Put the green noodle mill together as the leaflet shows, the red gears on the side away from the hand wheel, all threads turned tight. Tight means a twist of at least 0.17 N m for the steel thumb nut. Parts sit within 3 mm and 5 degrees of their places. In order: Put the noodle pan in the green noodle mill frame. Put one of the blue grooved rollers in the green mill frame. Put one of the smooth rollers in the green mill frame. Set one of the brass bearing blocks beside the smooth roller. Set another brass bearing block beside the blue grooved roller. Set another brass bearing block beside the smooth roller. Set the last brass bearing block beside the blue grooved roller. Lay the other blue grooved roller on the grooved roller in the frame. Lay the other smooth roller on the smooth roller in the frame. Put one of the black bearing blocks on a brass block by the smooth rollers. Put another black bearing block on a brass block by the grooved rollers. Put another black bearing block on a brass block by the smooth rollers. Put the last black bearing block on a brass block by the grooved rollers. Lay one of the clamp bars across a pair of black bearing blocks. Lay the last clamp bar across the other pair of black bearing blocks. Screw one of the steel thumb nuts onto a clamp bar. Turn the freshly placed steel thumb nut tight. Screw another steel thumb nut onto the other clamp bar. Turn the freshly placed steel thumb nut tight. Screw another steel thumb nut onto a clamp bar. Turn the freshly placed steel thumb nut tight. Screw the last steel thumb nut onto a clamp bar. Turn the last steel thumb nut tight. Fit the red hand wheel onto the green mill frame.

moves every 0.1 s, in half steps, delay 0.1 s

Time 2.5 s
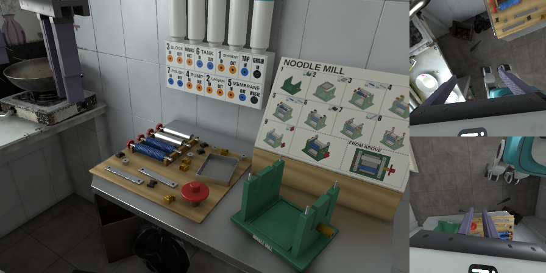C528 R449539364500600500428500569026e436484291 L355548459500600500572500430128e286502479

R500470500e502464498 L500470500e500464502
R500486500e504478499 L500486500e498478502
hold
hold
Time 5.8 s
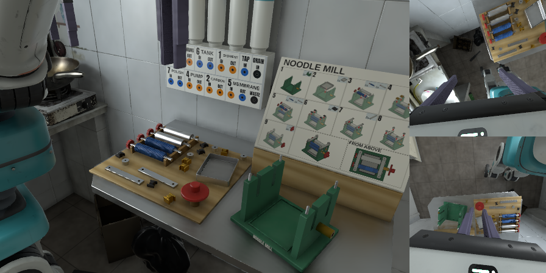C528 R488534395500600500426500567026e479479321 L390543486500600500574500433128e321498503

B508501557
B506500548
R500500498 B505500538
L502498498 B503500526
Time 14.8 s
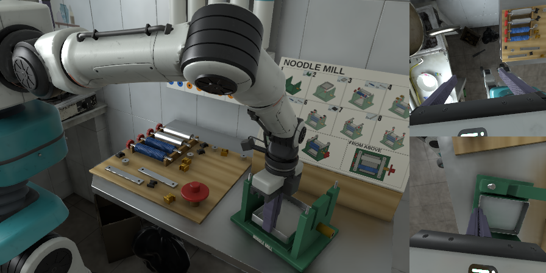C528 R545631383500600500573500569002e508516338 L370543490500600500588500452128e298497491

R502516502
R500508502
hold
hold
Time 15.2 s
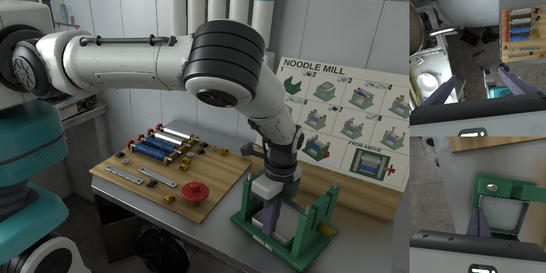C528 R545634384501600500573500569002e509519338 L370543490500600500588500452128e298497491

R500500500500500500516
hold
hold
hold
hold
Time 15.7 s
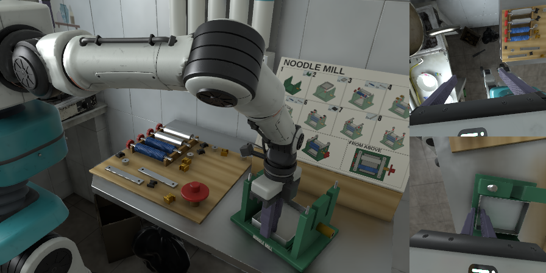C528 R545634384501600500573500569018e509519338 L370543490500600500588500452128e298497491

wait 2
Re497508493
Re496514489
Re498516491
Re496514489
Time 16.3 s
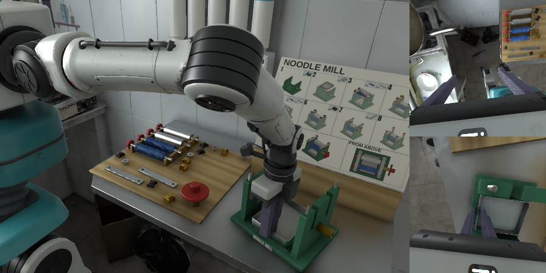C528 R545634384501600500573500569018e508521336 L370543490500600500588500452128e298498491

hold
Re498514491
hold
Re499510496
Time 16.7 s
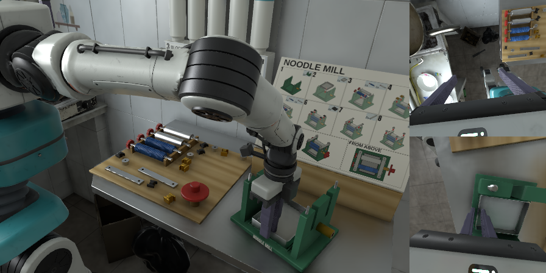C528 R545634383500600500573500569018e508523335 L370543490500600500588500452128e298497491

hold
Re498512491
hold
hold
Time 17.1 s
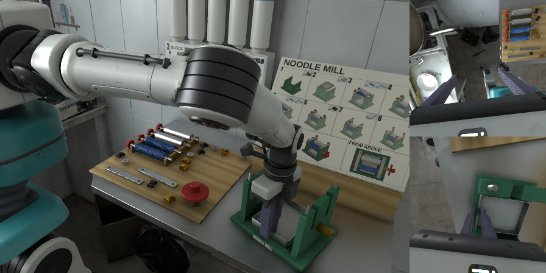C528 R545634384501600500573500569018e507526333 L370543490500600500588500452128e298498491

hold
hold
R500484500e497500493
R500466500e491492486
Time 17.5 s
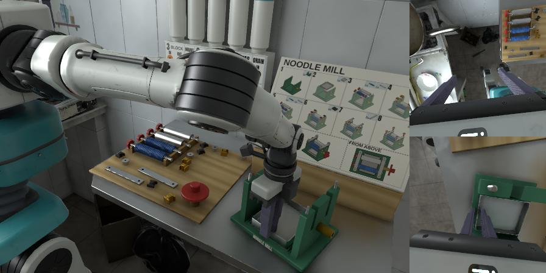C528 R545634384500600500573500569018e507526333 L370543490500600500588500452128e298497491

R500434500e486484479
R500406500e479472473
R500386500e477468473
R498378500e479478475
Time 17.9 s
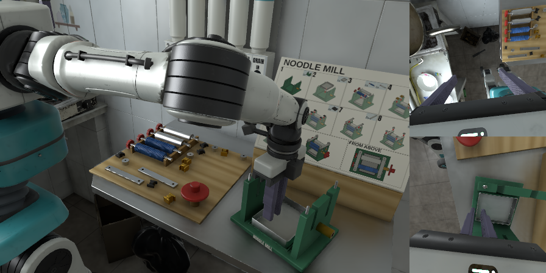C528 R545614383501600500573499569018e502520327 L370543490500600500588500452128e298498491

R490390510
R477412524500498502506
R453438549500496502500
R432464571500494502512
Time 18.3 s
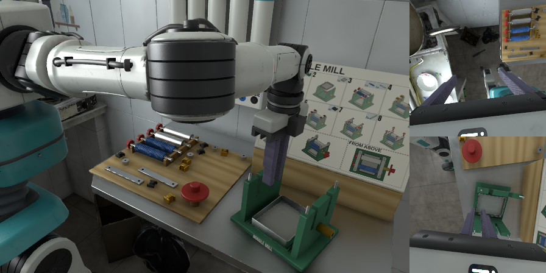C528 R539593389501600500572499570020e501519325 L370543490500600500588500452128e298498491

R419490585500492500500
R411508592500492500506
R409520593500492502500
R409526593500492502504
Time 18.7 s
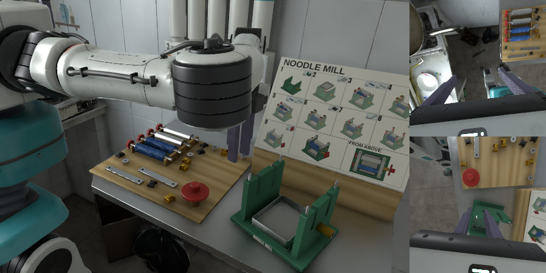C528 R523593406501600500568499573036e506524331 L370543490500600500588500452128e298498491

R409528591500492500500
R409526591502492500500e531564596
R411526594502492500500e523562605
R411526594500492500504e514558619
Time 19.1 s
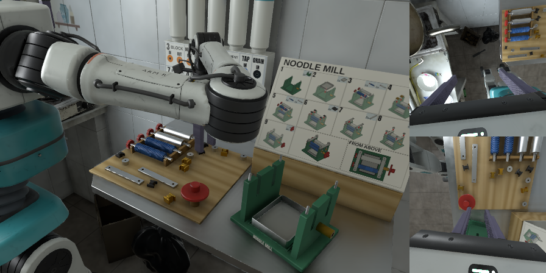C528 R502599427501600500563500577040e514538351 L370543490500600500588500452128e298498491

R409528593500492502500e501558623
R409526593502492502500
R407528591502492500500
R409528591502492500500e469528620
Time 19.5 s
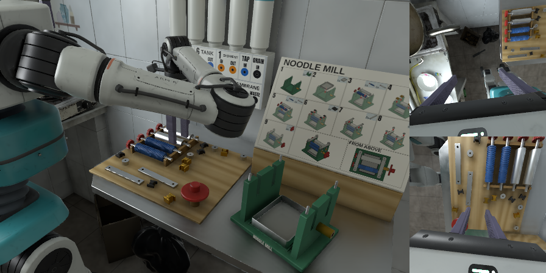C528 R482605448500600500559500581044e514551378 L370543490500600500588500452128e298497491

R411534592502492500500e464512613
R414542588502492500500
R423552576502492500500
R438562563502494500500
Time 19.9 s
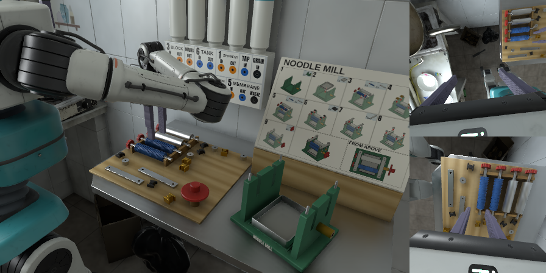C528 R462614468500600499554500584044e505556404 L370543490500600500588500452128e298497491

R463558539
R484548517502498502500
R497532505
R500518500
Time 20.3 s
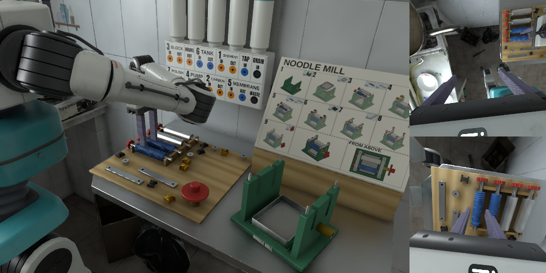C528 R455625475500600499552501586044e497562414 L370543490500600500588500452128e298497491

R500508500
hold
hold
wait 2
R502512500
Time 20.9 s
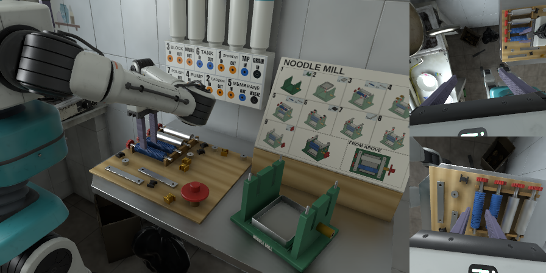C528 R455627475500600500552500586044e497563413 L370543490500600500588500452128e298498491

R502526500
R502532500
R500532500
R500526500
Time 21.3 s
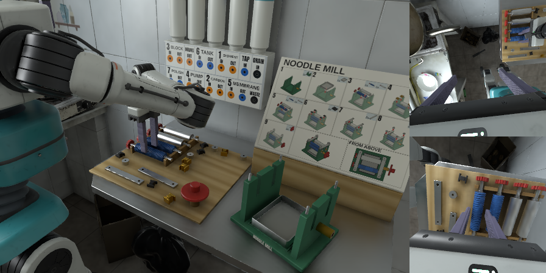C528 R455631475500600500552500586044e497564412 L370543490500600500588500452128e298498491

R500516500
R500506500
hold
R500500500500500500460
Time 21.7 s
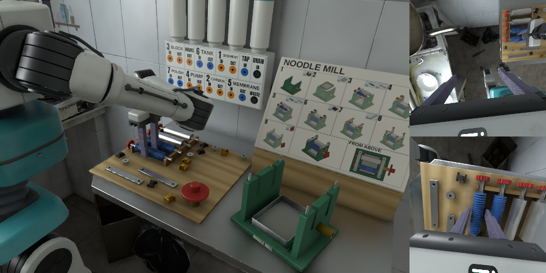C528 R455635475500600500552500586044e496566412 L370543490500600500588500452128e298498491

R500500500500500500460
R500500500500500500460
hold
R500500500500500500462
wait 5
R500484500
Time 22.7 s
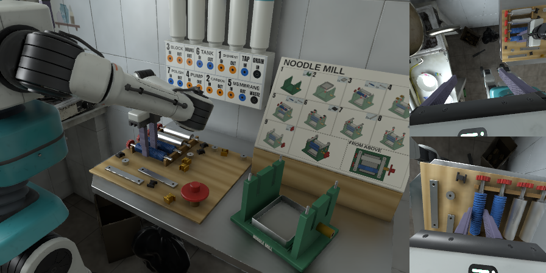C528 R455635475500600500551500586033e496566412 L370543490500600500588500452128e298497491

R502464498
R509436496
R521414488500502500500
R547410469500504500500
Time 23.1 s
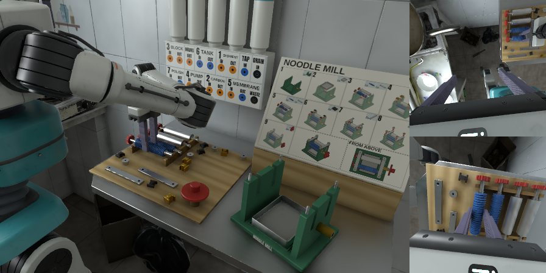C528 R456628474500600500551500586033e498563412 L370543490500600500588500452128e298498491

R575420453500506500500
R594436442500506500500
R604452434498506500500
R609466431498508500500
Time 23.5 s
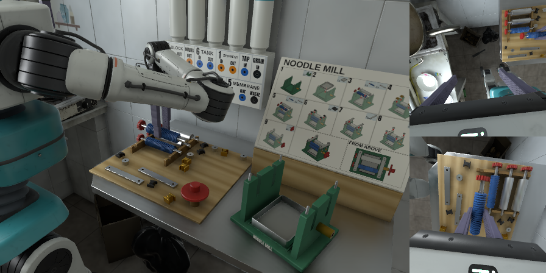C528 R474609463500600501555499583033e511552395 L370543490500600500588500452128e298498491

R609474429498508500500
R607476427498508500500
R604476422500508500500
R601476417500508498500
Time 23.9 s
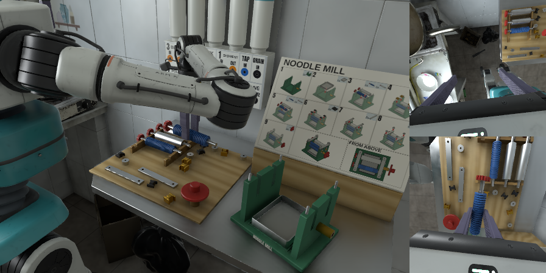C528 R499603447499600500560500580033e516545371 L370543490500600500588500452128e298498491

R596476414498508498500
R593476409498508500500
R591476407500508500500
R588476402500510500500
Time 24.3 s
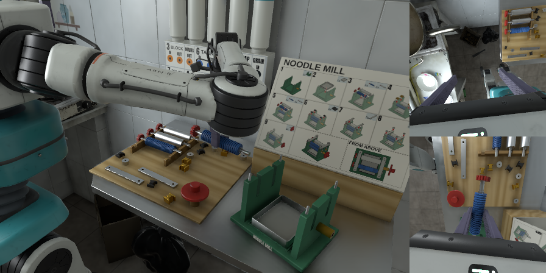C528 R518599430500600500564500576033e515538355 L370543490500600500588500452128e298498491

R583476399498510500500
R581482398498508498500
R580490400500508498500
R570508409500506500500
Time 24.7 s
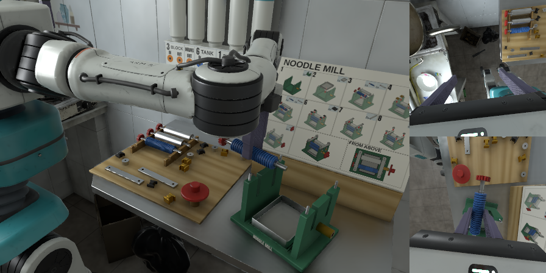C528 R537594407500600501570500572033e509529337 L370543490500600500588500452128e298498491

R559524423498506500500
R539534451
R519536477
R506528493
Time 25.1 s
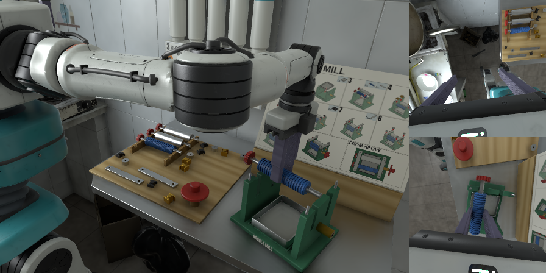C528 R550599391500600501573500569033e505524331 L370543490500600500588500452128e298498491

R500516500
hold
hold
R500498500
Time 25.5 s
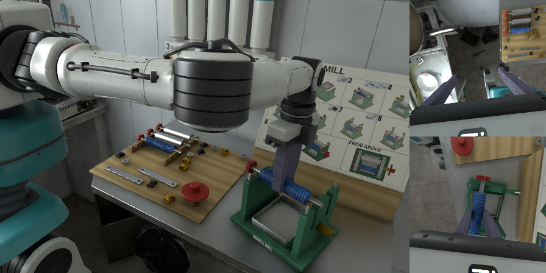C528 R551603390500600500572500569033e505524331 L370543490500600500588500452128e298498491

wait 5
R500500500
R500508500
R500516500
R500528500
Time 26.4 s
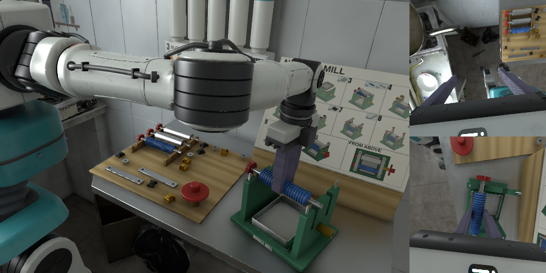C528 R551605390500600500572500569033e506524331 L370543490500600500588500452128e298497491

R500540500
R500550500
R500554502
R500548502
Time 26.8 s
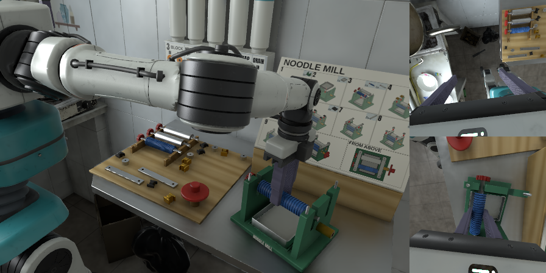C528 R551615390500600500572500569033e507526333 L370543490500600500588500452128e298498491

R500534500
R498518500
hold
hold
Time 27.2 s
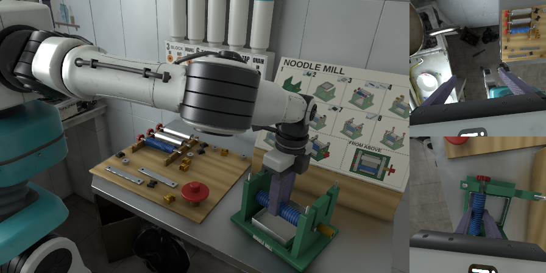C528 R551621390500600500572500569033e508527334 L370543490500600500588500452128e298497491

R500500500500500500511
hold
hold
hold
hold
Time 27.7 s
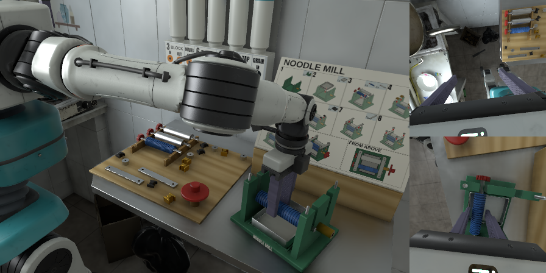C528 R551621390500600500572500569044e508527334 L370543490500600500588500452128e298498491

hold
R500486500
R500468500
R500440500
R500418500
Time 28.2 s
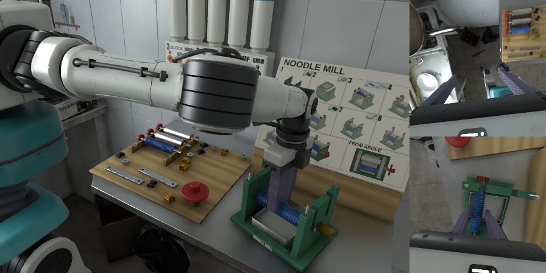C528 R551616390500600500572500569044e507526334 L370543490500600500588500452128e298498491

R497418505e493496486
R494432517
R486452546500498500500
R474474576500496500500
